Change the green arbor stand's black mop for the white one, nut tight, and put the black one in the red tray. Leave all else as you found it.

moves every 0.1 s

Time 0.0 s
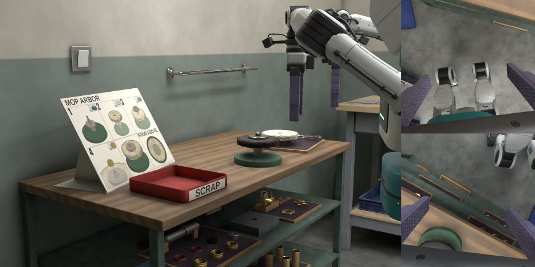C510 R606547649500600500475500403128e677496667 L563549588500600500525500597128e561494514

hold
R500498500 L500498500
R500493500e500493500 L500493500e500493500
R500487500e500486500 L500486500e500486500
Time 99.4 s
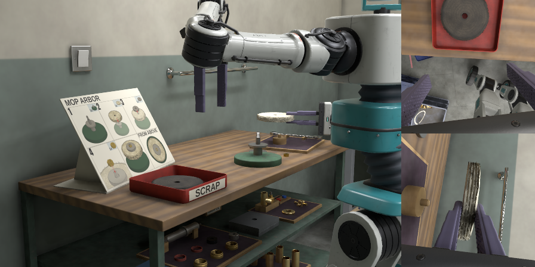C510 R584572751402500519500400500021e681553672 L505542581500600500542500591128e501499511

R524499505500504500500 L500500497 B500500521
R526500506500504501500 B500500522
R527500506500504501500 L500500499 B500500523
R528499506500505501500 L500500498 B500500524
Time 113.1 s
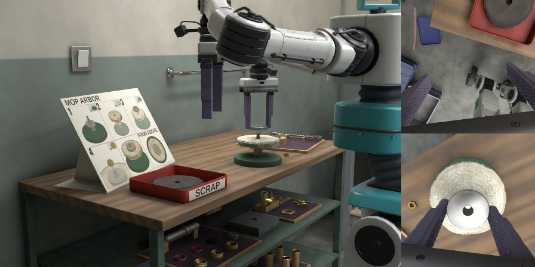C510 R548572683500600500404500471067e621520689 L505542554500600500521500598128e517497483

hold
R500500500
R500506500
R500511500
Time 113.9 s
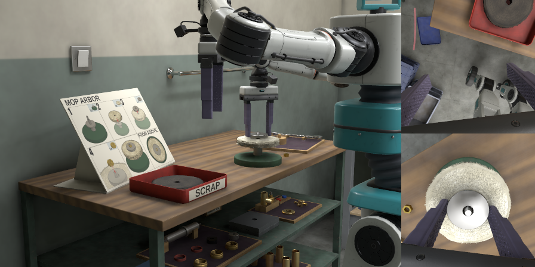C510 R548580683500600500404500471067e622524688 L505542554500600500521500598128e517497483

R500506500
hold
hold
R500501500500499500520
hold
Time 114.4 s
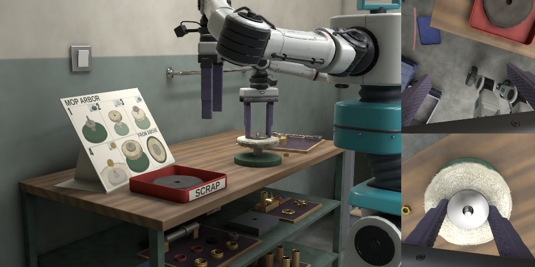C510 R548580683500600500405500470067e622525688 L505542554500600500521500598128e517497483

hold
hold
hold
hold
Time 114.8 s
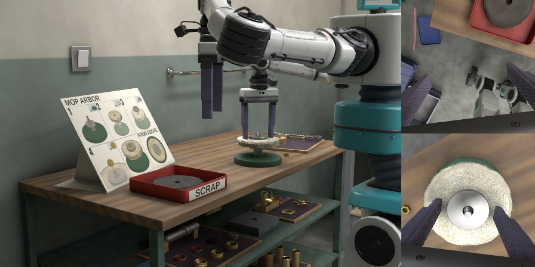C510 R548581683500600500405500470087e622525688 L505542554500600500521500598128e517497483

R501491500500499500460
R501475501500498500460
R505469505500487500460
R512477510500470500463
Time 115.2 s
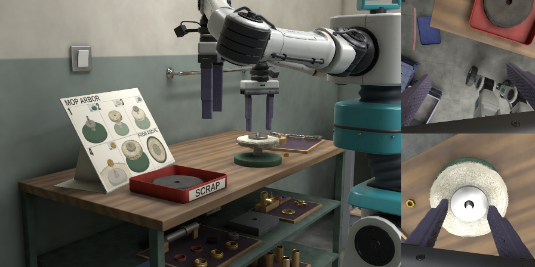C510 R549572684500600500408500462055e623521690 L505542554500600500521500598128e517497483

R517487514500458500500
R518494516500454499500
R519499515500453499500e518493509
R519500515500452500500e519494509
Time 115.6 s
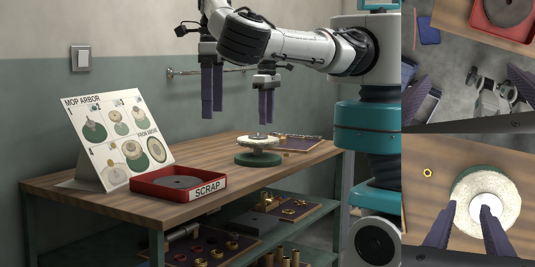C510 R557569690500600500451500413040e630518694 L505542554500600500521500598128e517497483

R519500516500452500500e520495508
R519500516500453500500e519495507
R519500515500453500500
R519500515500452500500
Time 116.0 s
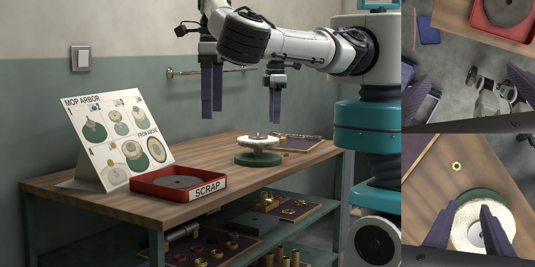C510 R565569697500600500521500402040e639516697 L505542554500600500521500598128e517497483

R519502516500452500500
R518504515501452500500
R517512514501455500500
R516524514500459500500
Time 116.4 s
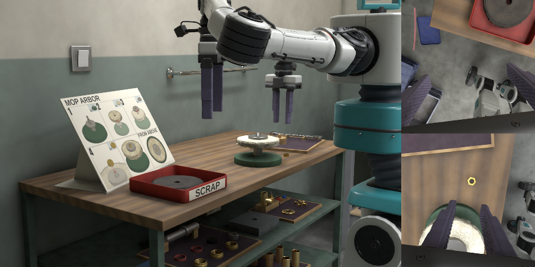C510 R573571703500600500579500439040e648516698 L505542554500600500521500598128e517497483

R514531511500466499500
R509530508500477500500
R504522504500488500500e506503500
R502510502501496500500e503498501
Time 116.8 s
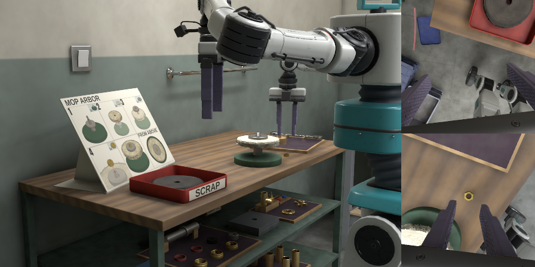C510 R578583707500600499596500472040e652519698 L505542554500600500521500598128e517497483

R500501500501499500500e501500500
R500499500
hold
hold
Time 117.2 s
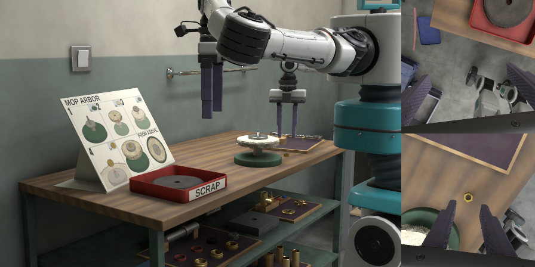C510 R578584707500600500596500473040e652519698 L505542554500600500521500598128e517497483

R500516500500499500500
R500532500500498500500
R501535500499498500500
R500529500
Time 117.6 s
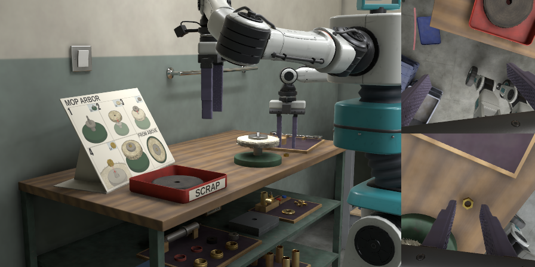C510 R578596707500600499597499475040e652523697 L505542554500600500521500598128e517497483

R500523500
R500519500
R500512500
hold
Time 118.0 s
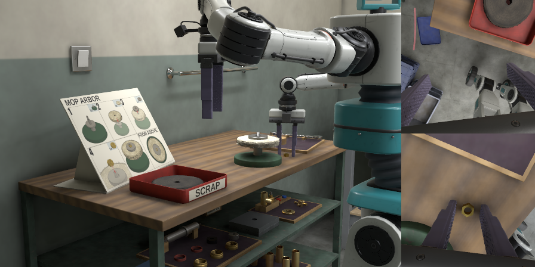C510 R578603707500600499597500475040e652527696 L505542554500600500521500598128e517497483

hold
R500499500501499500460
hold
R500500500500500500500
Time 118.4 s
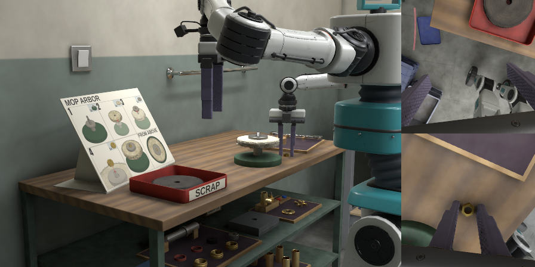C510 R578602707500600500597500476019e652527696 L505542554500600500521500598128e517497483

hold
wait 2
R500498500
R500489500
R500479501
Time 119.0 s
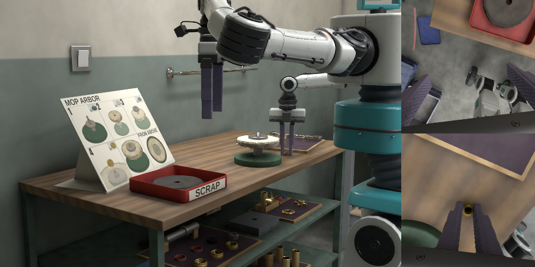C510 R578601707500600500597500476018e652526697 L505542554500600500521500598128e517497483

R500477500
R500480499
R500488500
hold
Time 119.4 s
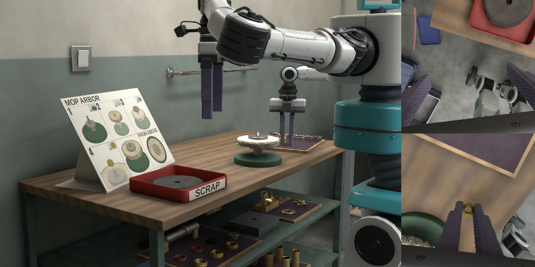C510 R578592707500600500597500476018e652523697 L505542554500600500521500598128e517497483

hold
R498480499500497500500
R495459496500493500500e496481504
R489447491500484500500
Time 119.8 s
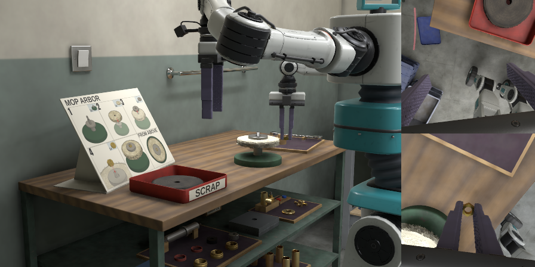C510 R577584706500600500598500481018e652519698 L505542554500600500521500598128e517497483

R484448486500474500500
R476464480500462500500
R470483475500453499500
R467495473500450499500
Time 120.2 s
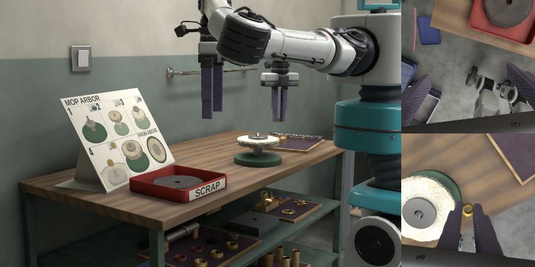C510 R567568698500600500594500534018e641513698 L505542554500600500521500598128e517497483

R466499473500450500500
R468502474500451501500
R470504476500453501500e474495490
R476508480500462501500e479498491
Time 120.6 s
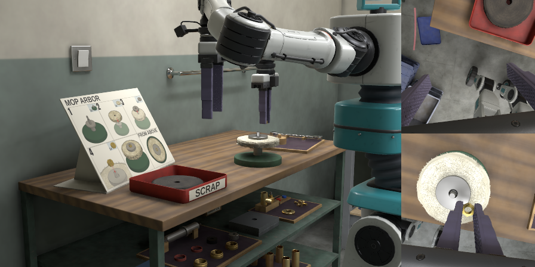C510 R553568687501600500546500589018e627512693 L505542554500600500521500598128e517497483

R482511486500473501500
R491509493500485500500
hold
hold
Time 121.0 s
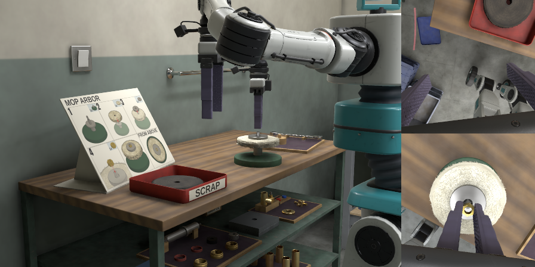C510 R548572683500600500521500598018e622512691 L505542554500600500521500598128e517497483

hold
R500506500
R500512500
R500513500499500501500
